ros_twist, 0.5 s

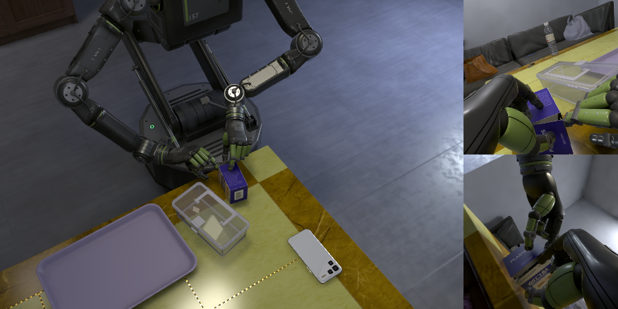R 425 -190 488, 76 39 -52, 25 56 79, 24, tips 15 19 125, 15 74 126, 7 43 74, -10 40 66, -21 39 60. L 451 -141 521, 35 -47 -81, -87 16 -47, 23, tips 15 -21 124, 15 -74 126, 6 -43 74, -10 -40 66, -22 -39 59. Camera 1262 -627 1657, -56 34 -76, 53 85 0

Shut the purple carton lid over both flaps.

right_twist: {linear: {x: 0.000, y: 0.000, z: 0.000}, angular: {x: 0.00, y: 0.00, z: 0.00}}
right_gripper: {position: 0.025}
right_thumb: {thumb_x: 0.000, thumb_y: 0.000, thumb_z: 0.000}
right_index: {index_x: 0.003, index_y: -0.001, index_z: 0.000}
right_middle: {middle_x: 0.000, middle_y: 0.000, middle_z: 0.000}
right_ring: {ring_x: 0.000, ring_y: 0.000, ring_z: 0.000}
right_little: {little_x: 0.000, little_y: 0.000, little_z: 0.000}
left_twist: {linear: {x: 0.000, y: 0.000, z: 0.000}, angular: {x: 0.00, y: 0.00, z: 0.00}}
left_gripper: {position: 0.004}
left_thumb: {thumb_x: 0.002, thumb_y: -0.020, thumb_z: -0.003}
left_index: {index_x: 0.003, index_y: 0.011, index_z: -0.002}
left_middle: {middle_x: 0.000, middle_y: 0.000, middle_z: -0.003}
left_ring: {ring_x: 0.000, ring_y: 0.000, ring_z: -0.003}
left_little: {little_x: 0.000, little_y: 0.000, little_z: 0.000}
